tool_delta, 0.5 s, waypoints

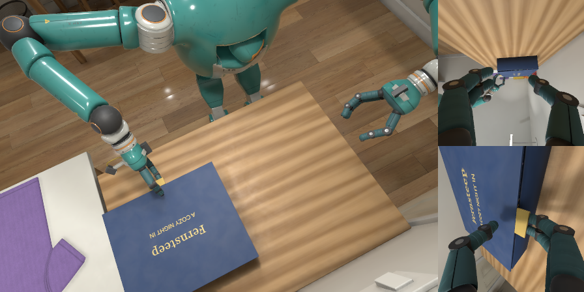R -248 735 188, 34 79 -51, -43 61 66, 44, tips 0 -31 146, 12 30 146, -12 30 146. L 299 658 321, -75 57 -34, 35 -9 -93, 59, tips 0 39 145, 12 -38 147, -12 -37 147. Base. Camera 852, -9 92 38, 100 9 0

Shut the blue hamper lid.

R500506508500500500499t500500500i500499501m500499501 L500500500500500500501t500500500i500500500m500500500
